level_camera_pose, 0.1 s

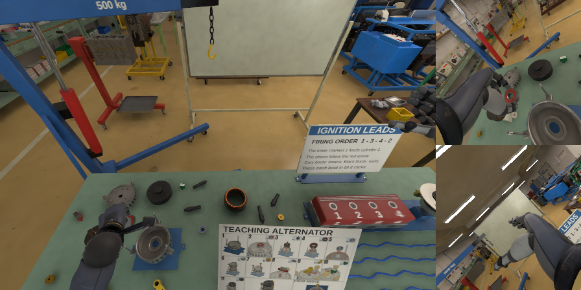R 394 202 301, -66 -6 75, 74 -25 62, 96, tips 15 -12 123, 21 106 124, 4 106 125, -13 107 122, -28 104 102. L -310 613 231, -8 98 18, 48 19 -86, 22, tips 15 -20 124, 16 -69 125, 6 -45 63, -10 -43 56, -22 -42 51. Base. Camera 1603, 0 72 70, 100 0 0
R599550325434494575574475562096t500500500i500500500m500500500r500500500l500500500 L423653308492598518548519414022t500500500i500500500m500500500r500500500l500500500 B500500500

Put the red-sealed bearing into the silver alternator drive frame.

L433653302496600506551507415007t501484497i502515496
